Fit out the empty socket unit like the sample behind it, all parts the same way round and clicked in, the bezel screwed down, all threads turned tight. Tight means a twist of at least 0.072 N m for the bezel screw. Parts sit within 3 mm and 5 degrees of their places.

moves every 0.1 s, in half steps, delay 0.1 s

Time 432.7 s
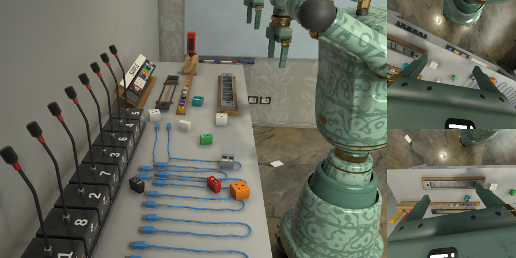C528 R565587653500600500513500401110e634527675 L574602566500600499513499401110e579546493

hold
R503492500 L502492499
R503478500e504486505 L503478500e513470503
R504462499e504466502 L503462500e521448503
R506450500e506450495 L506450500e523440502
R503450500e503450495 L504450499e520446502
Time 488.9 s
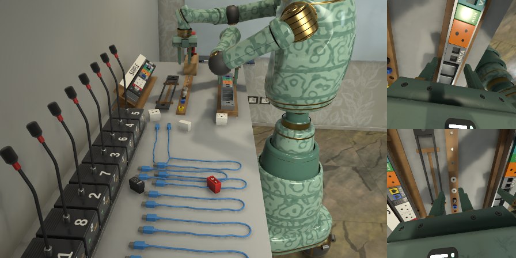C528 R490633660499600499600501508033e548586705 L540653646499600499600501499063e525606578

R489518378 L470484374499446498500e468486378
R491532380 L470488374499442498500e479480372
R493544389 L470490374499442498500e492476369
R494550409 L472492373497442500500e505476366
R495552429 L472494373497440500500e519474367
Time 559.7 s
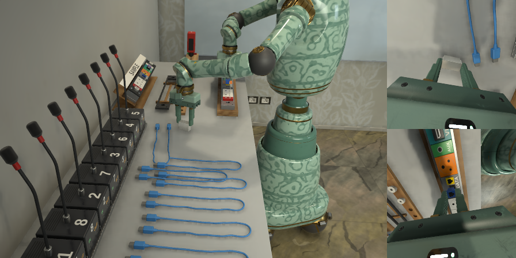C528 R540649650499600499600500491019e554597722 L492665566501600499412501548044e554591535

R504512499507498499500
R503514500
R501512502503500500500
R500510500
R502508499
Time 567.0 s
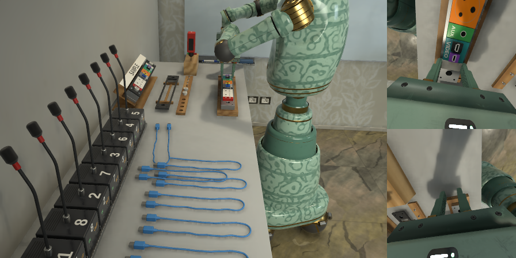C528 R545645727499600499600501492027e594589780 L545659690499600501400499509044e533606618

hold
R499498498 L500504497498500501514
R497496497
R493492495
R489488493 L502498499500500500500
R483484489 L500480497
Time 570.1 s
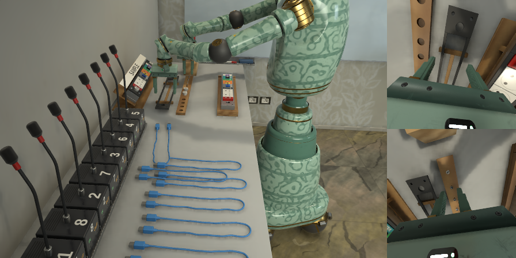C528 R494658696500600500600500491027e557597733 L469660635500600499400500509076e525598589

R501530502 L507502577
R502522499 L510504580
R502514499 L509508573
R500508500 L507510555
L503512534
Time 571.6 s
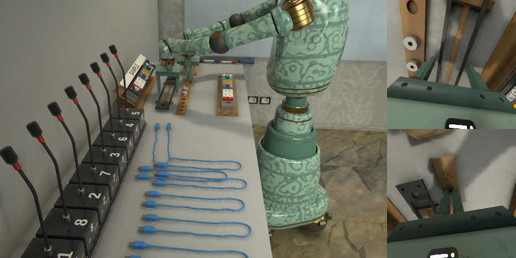C528 R494666696500600500600500491008e558600731 L471668658500600499400500509064e527596616

L500500500500500500490
L501500502500500500490
L503500500500500500490
hold
hold
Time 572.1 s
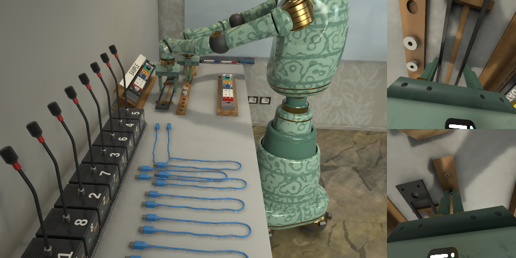C528 R494666697500600500600500491008e558600731 L471668658500600499400500509059e527596616

hold
hold
R500480500
R503458500
R511434507
R524418514
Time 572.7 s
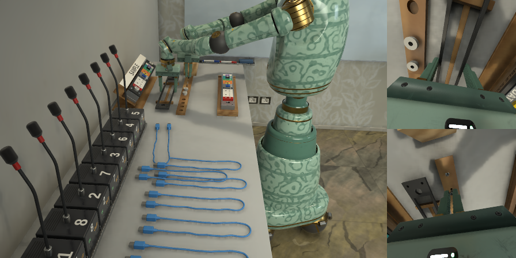C528 R495660697500600500600500491008e557599733 L471668658500600499400500509059e527596616

R546412527
R567420540
R584436550
R595452554
R600468557
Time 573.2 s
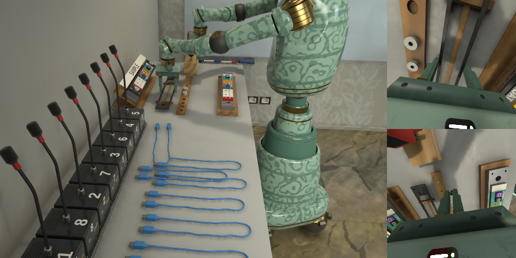C528 R511640707498600500600502491008e563591753 L471668658500600499400500509059e527596616

R604484559
R604502559
R596516555
R580526545
R564532535
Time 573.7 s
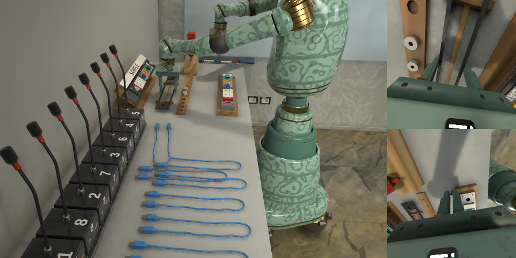C528 R537639722499600500600501491008e583588775 L471668658500600499400500509059e527596616

R543530524
R524524514
R509514505
hold
hold
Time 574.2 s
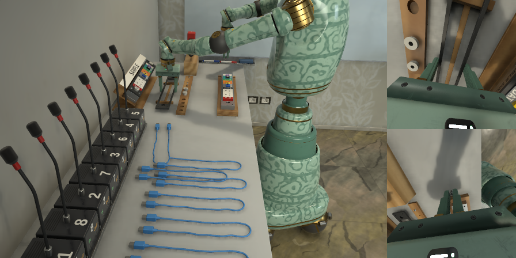C528 R545645727500600500600500491008e594590780 L471668658500600499400500509059e527596616

hold
L502478499
L506454498
R502498499 L527430498
L554420496
L583426493e492502416
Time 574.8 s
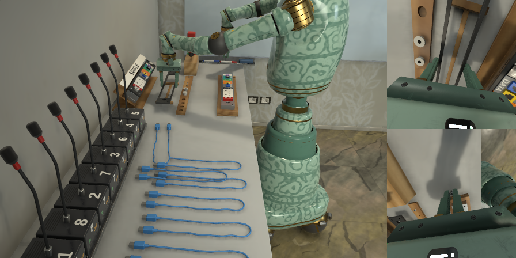C528 R545645727500600500600500491008e594590780 L474659658499600499400500509059e526597608

L607442491e496498417
L622458489500500497500
L627472490
L630486490
L629498489
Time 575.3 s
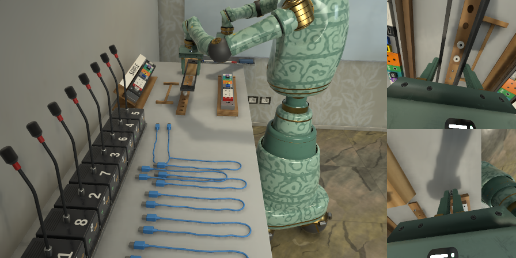C528 R545645726500600500600500491008e594590780 L501645656498600500400498509059e525597587

L627510490e510512478
L623520491e512520490
L604528494e513524497
L583534493e516528500
L557530497
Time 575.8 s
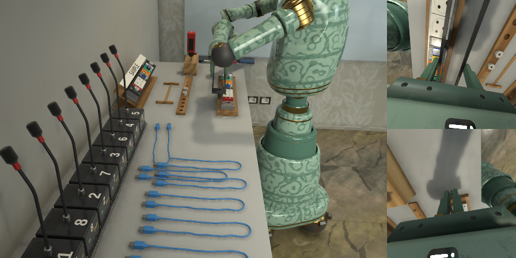C528 R545645726500600500600500491008e594590780 L533648653499600499400499509059e528600581

L534524497
L517514499
hold
hold
hold
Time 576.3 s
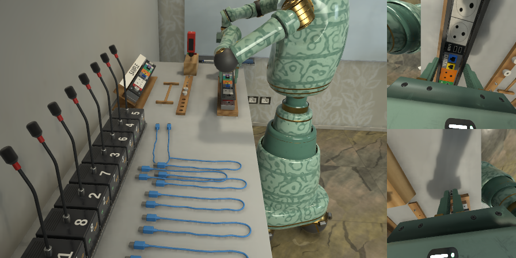C528 R545645726500600500600500491008e594590780 L542654653500600499400500509059e530605581

L500504500
L500512500
L502514499
L502512499
L500512500
L500512500
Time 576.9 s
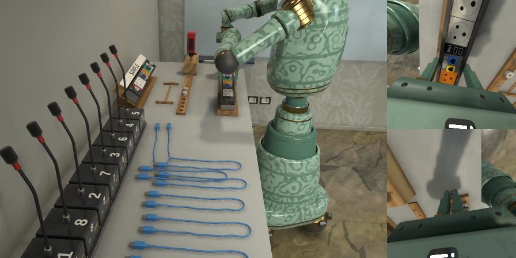C528 R545645726500600500600500491008e594590780 L542656653500600499400500509059e531606581

L500512500
L502510499
L500508500
L500506500
hold
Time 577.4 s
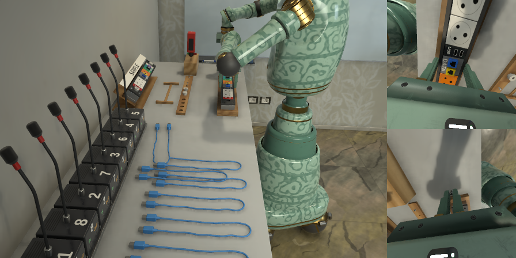C528 R545645726500600500600500491008e594590780 L542660653499600499400500509059e533608581

hold
R503492482 L502502499501500502514
R508486460
R513490434
R516498416 L500496500
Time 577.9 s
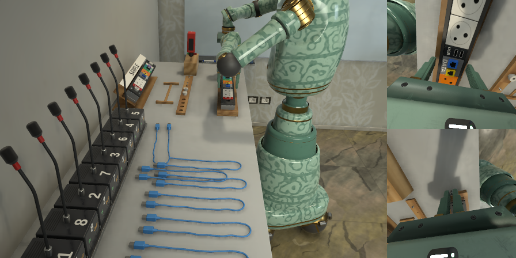C528 R546643721500600500600500491008e591590779 L542660653499600500400499509073e533609581

R516510416 L500478500
R513520429 L495458504
R510522450 L473444520
R505520472 L445440541e470462538
R504512489 L420454557e477470553
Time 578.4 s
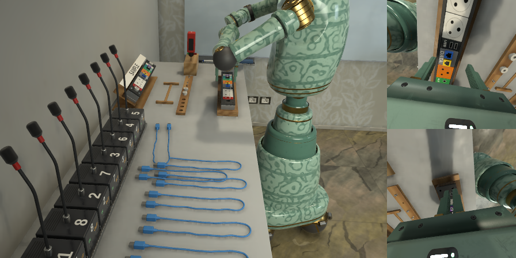C528 R549647702500600500600500491008e579595769 L538651656499600500400499509073e529603583

L407472567500500500460e484480565
L400490571500500500460e494490573
L399504572500500500472e501498580
L402520569
L406532566
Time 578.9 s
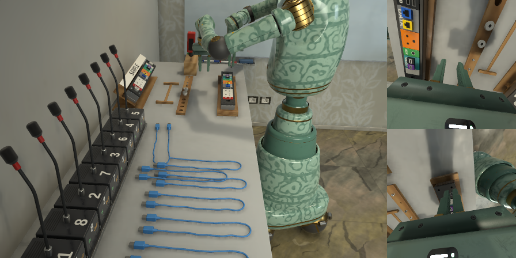C528 R550648702500600500600500491008e579596768 L512647674501600499400501509027e525598601

L423540554
L441544542
L461540525501500504500
L477530514
L490516506
